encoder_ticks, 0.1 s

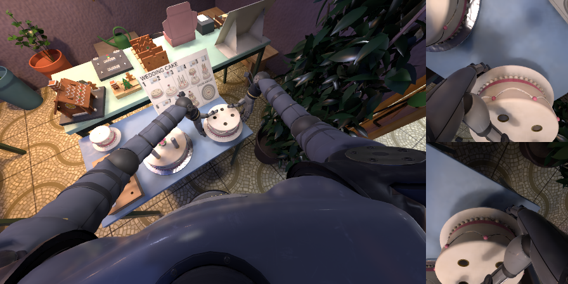R joints 37 31 -30 56 65 -89 86, 549 -260 120, -15 87 -47, -1 -48 -88, 96, tips 15 -28 114, 21 124 113, 4 123 115, -13 124 110, -29 118 91. L joints 44 1 -63 60 57 -67 143, 534 -131 119, 7 -88 -48, 13 -47 88, 96, tips 14 27 114, 22 -124 113, 4 -123 115, -12 -124 111, -29 -118 91. Torso joints 799. Base. Head -16 64. Camera 112 -19 769, 42 -12 -90, -28 -96 0
2465,2401,1711,2687,2792,1033,3027,96,15,-28,114,21,124,113,4,123,115,-13,124,110,-29,118,91,2552,2065,1335,2734,2699,1286,3680,96,14,27,114,22,-124,113,4,-123,115,-12,-124,111,-29,-118,91,799,0,0,2048,1865,2779

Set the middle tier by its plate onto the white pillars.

2448,2419,1727,2804,2802,991,3120,96,15,-28,114,21,115,117,4,122,116,-13,117,114,-29,118,91,2564,2109,1352,2828,2715,1227,3703,96,15,28,114,21,-116,117,4,-120,116,-12,-117,114,-29,-118,91,800,0,0,2048,1865,2779
